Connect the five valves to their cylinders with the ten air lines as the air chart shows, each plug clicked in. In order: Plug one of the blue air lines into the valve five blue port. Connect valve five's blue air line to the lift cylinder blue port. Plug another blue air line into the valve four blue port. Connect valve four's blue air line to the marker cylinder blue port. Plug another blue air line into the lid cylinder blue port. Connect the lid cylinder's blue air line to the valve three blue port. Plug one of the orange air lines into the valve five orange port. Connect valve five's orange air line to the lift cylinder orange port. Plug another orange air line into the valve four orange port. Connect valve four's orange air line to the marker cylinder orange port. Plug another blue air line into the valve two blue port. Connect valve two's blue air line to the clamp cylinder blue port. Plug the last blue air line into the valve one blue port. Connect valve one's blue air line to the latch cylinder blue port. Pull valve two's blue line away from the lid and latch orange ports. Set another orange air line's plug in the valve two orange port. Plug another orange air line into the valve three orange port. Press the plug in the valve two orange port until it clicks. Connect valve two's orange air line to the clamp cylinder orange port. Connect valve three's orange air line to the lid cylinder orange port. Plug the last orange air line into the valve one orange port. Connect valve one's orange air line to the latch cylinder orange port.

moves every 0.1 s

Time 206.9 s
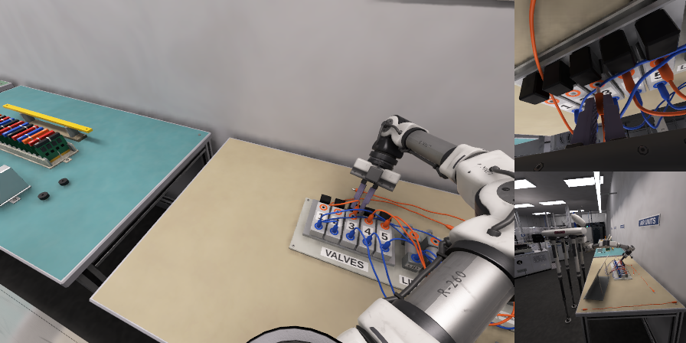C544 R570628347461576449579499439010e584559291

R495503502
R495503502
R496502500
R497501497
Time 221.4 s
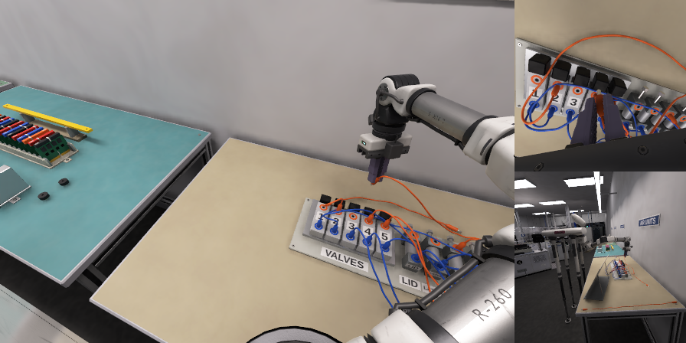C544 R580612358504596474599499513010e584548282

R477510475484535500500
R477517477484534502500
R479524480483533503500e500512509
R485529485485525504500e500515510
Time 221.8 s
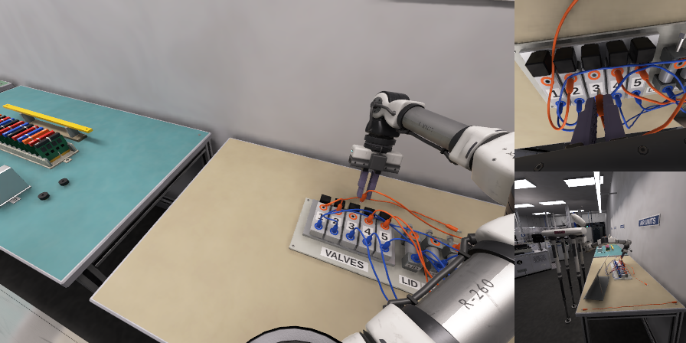C544 R571620349485588455594499467010e584550286

R491528492490513503500
R497521497495504502500
R499511500
hold
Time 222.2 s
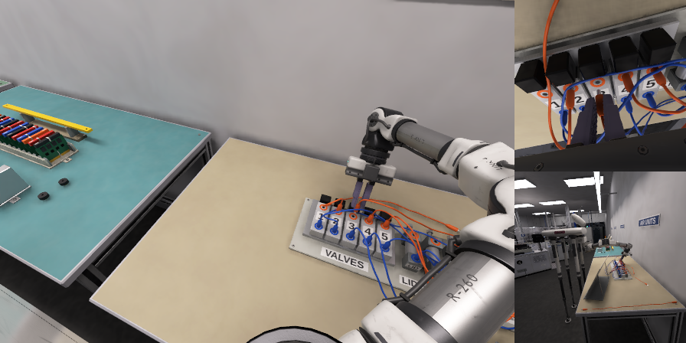C544 R570627347480584450592499461010e584555289

R500500500
hold
hold
hold
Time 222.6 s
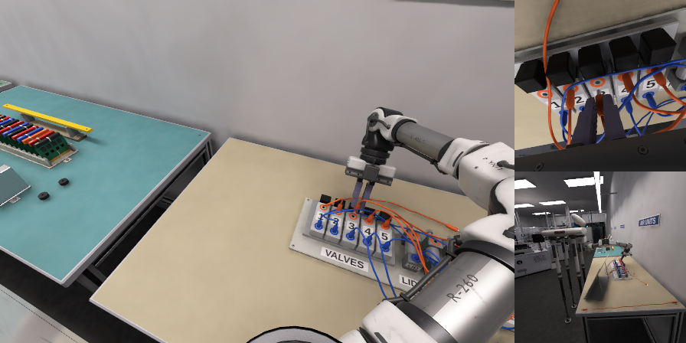C544 R570627347480585451592499461010e584555289

hold
R500504500
R500508500
R500510500
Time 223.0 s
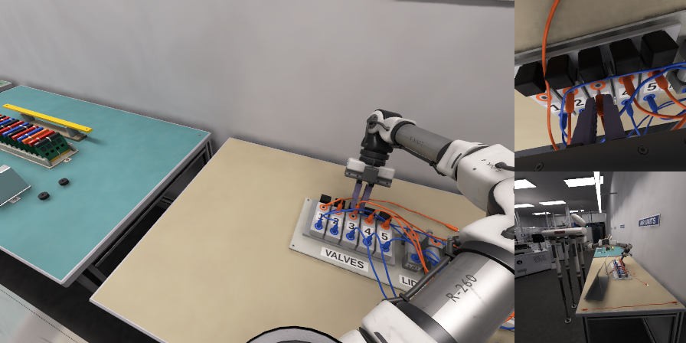C544 R570629347480585450592499461010e584556289

R500509500
R500509500
R500509500
R500509500
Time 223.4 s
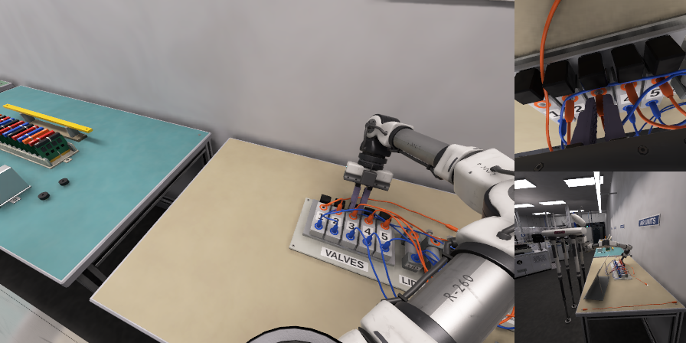C544 R570632347480584450592499461010e584558289

R500511500
R500511500
R500512500
hold
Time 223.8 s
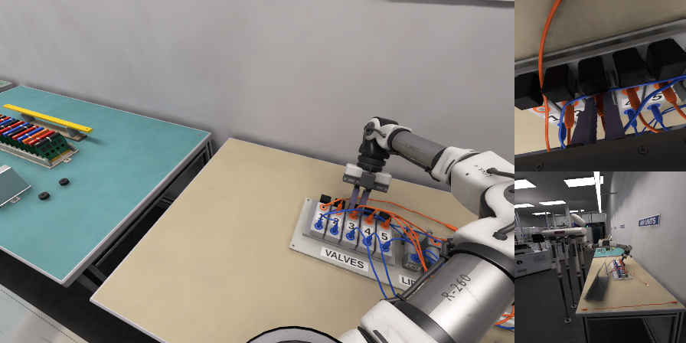C544 R570633348480584450592499461010e585559290

R500508500
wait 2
R500503500
R500499500
R500498500
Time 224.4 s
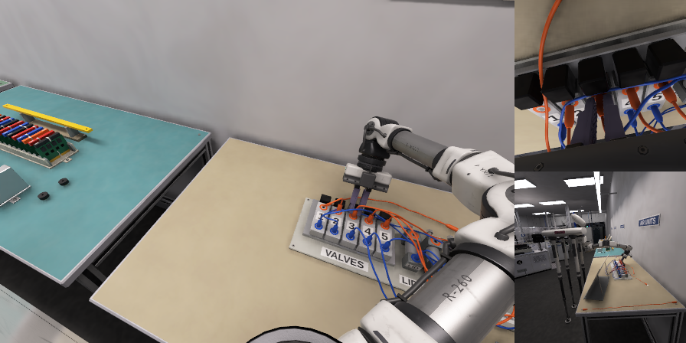C544 R570633347480584450592499461010e584559289

hold
hold
R500498500500500500511
R500499500
hold
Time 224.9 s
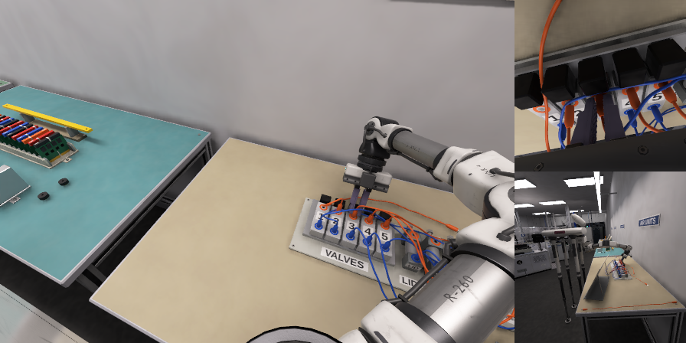C544 R570633347480585451592499461010e585559289

hold
hold
R501499501
R502487504501500500500
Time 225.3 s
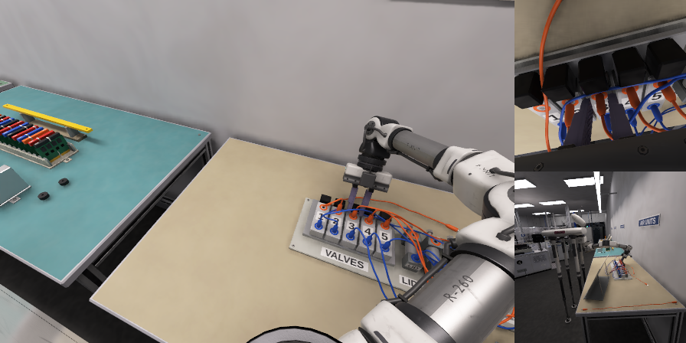C544 R570633347480585451592499461021e585559289

R502472507502500499500
R499452508506500497500
R493444507508500497500
R483467512503500499500
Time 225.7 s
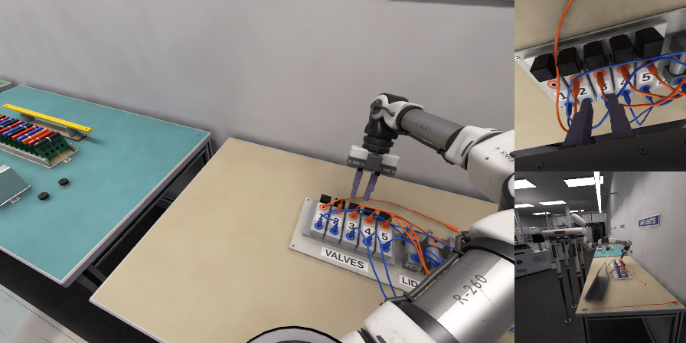C544 R570616350483589457592499461021e583549286

R475502516496500502500
R478529513492500503500
R487533504494500502500
R495521497497500501500
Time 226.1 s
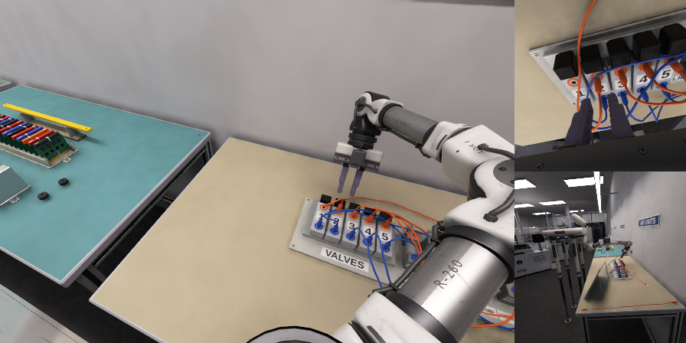C544 R562622354481585451592499461021e580554294

R498508498
R500501500
hold
hold
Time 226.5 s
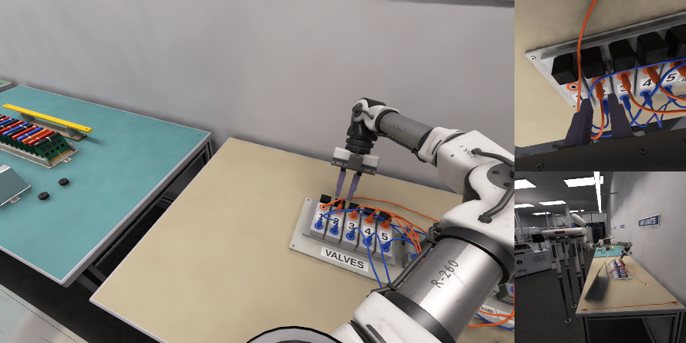C544 R561624354480585450592499461021e580556295

R499507498
R498515495
R497520493
R497518494
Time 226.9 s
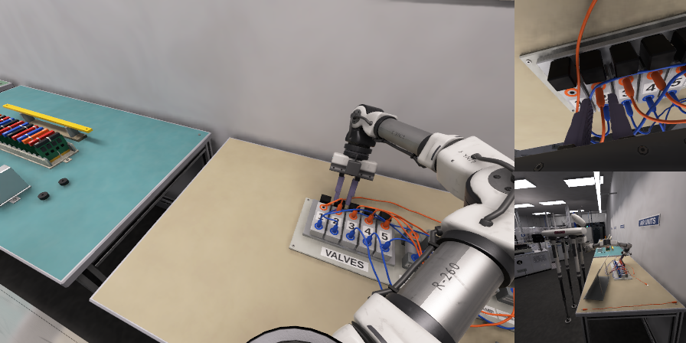C544 R561629352480585450592499461021e581557294

R498511496
hold
hold
R501500500
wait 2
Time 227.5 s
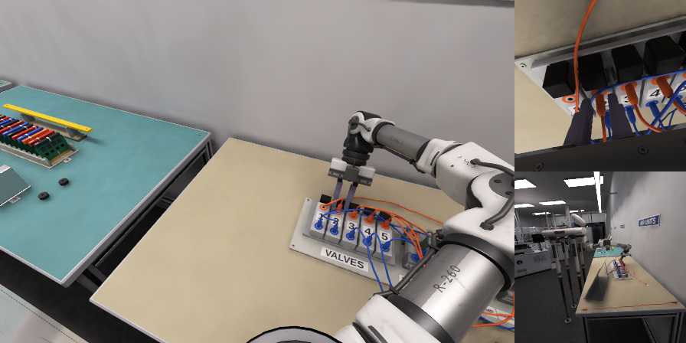C544 R560631351480585450592499461021e582559294

R500500500500500500479
hold
hold
hold
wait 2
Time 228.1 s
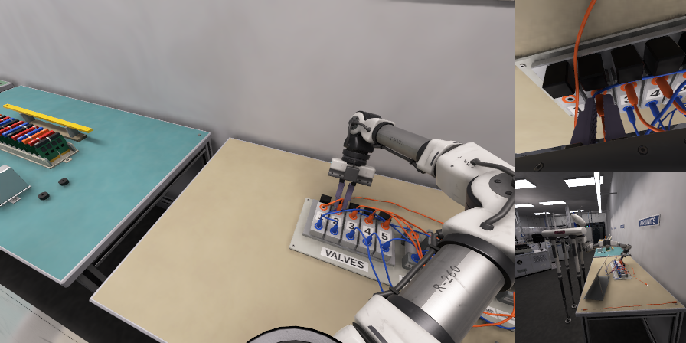C544 R560631351480585451592499461010e582559294

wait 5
R500498500
R500496500
R500494500
R499493500
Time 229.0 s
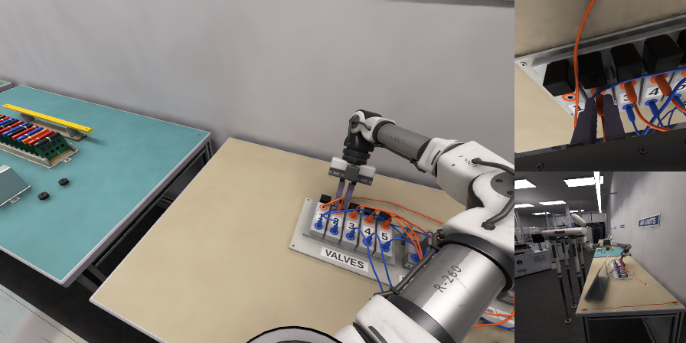C544 R560630351480585451592499461010e582558293

R499494498
R498494495
R498492494
R498492495
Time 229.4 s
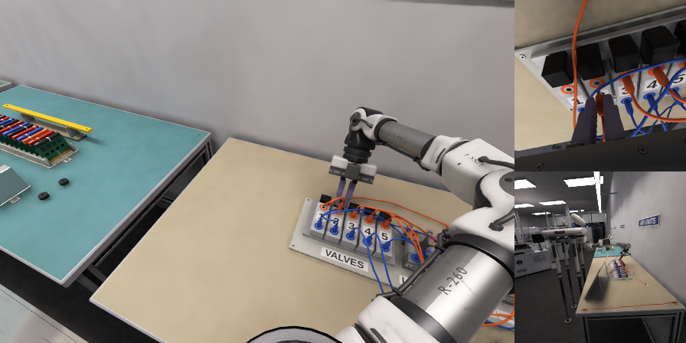C544 R560628350480585451592499461010e582556292

R500495500
R502499505
R502502507
R501504505
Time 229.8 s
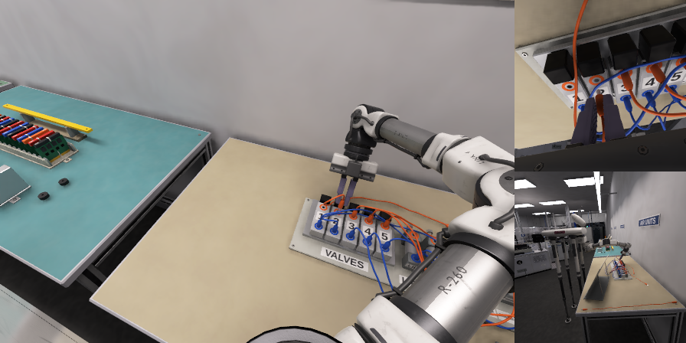C544 R560626351480585450592499461010e582556293

hold
hold
hold
R500504500
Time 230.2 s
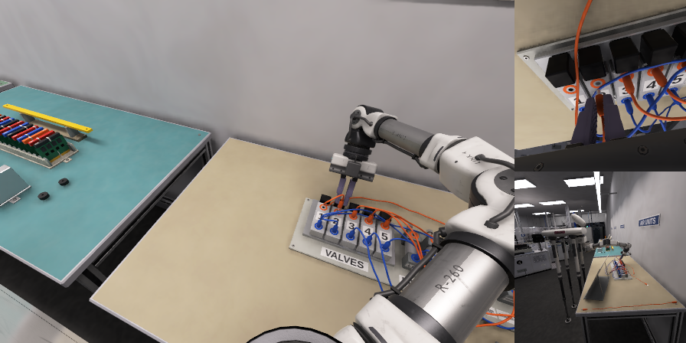C544 R560627351480585450592499461010e582556293

R500508499
R500508499
R500505498
R499503495
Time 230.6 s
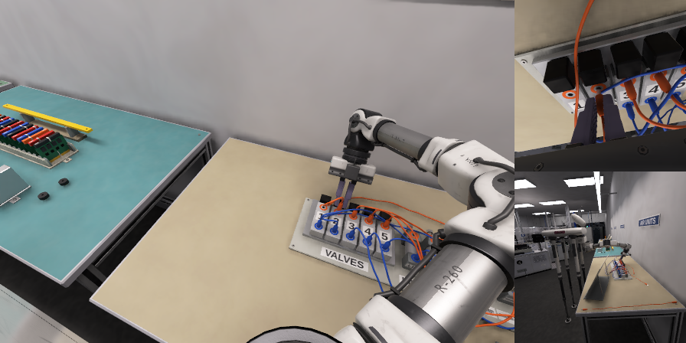C544 R560630351480585451592499461010e582558293

R498502492
R497500489
R496500487
R497500490
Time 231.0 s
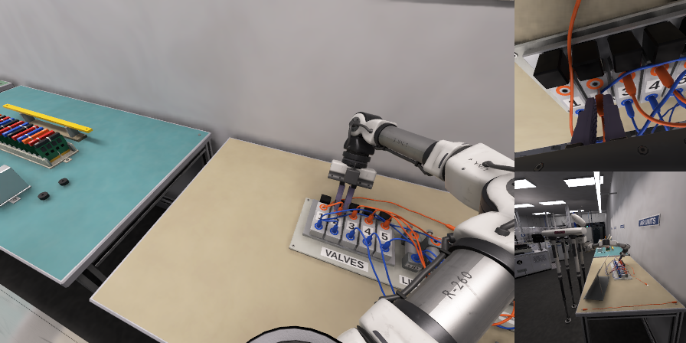C544 R559630347481585451592499461010e584556290

hold
R500500502
R501500505
R502500507
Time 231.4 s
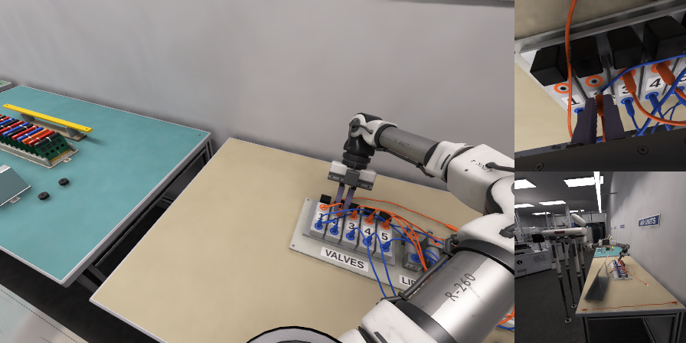C544 R559630347480585451592499461010e584556290

R502500506
R502500506
R502500505
R502500505
